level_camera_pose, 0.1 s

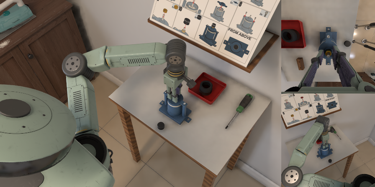R 53 928 654, 0 100 1, -66 0 -75, 29. Base. Camera 1064, -8 81 58, 100 10 0
R513732414500600501434500425029 B500500500

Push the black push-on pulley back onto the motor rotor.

R513729414500600501434500425048
